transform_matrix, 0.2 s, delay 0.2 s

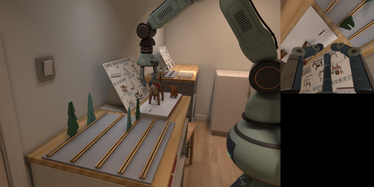R 469 -120 186, 1 -7 -100, 97 26 -1, 21, tips 0 -19 147, 16 9 147, -16 9 147. Base. Camera 205 824 422, 29 -91 -29, -95 -30 0
matrix: -0.258 0.966 0.008 0.469 0.964 0.258 -0.068 -0.120 -0.068 -0.010 -0.998 0.186; gripper: 0.021; thumb: 0.000 -0.019 0.147; index: 0.016 0.009 0.147; middle: -0.016 0.009 0.147
base: 0.000 0.000 0.000

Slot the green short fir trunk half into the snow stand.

matrix: -0.017 1.000 -0.002 0.492 1.000 0.017 -0.011 -0.061 -0.011 -0.002 -1.000 0.169; thumb: 0.000 -0.019 0.146; middle: -0.016 0.009 0.146
